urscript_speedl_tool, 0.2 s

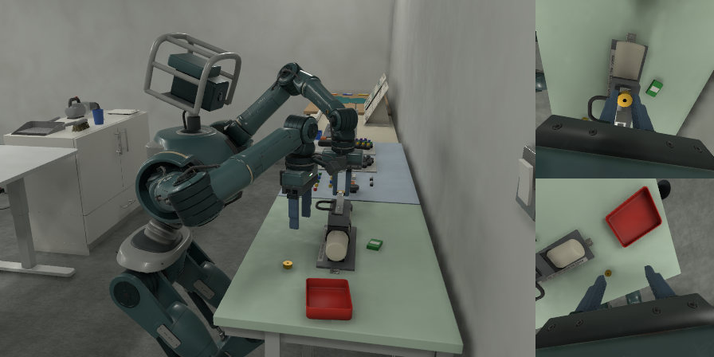R 74 416 1022, 1 100 0, -41 0 -91, 68. L 209 444 1291, 0 100 0, 97 0 -25, 24. Base. Camera 598, 0 30 95, 100 0 0

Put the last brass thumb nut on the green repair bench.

speedl(in_tool([0.013, -0.115, -0.015, -0.01, 0.00, 0.61]), a=5) # right
rq_move(97) # right
speedl(in_tool([0.013, -0.006, -0.110, 0.00, 0.00, 0.04]), a=5) # left
rq_move(254) # left
set_base([0.000, 0.000, 0.00])
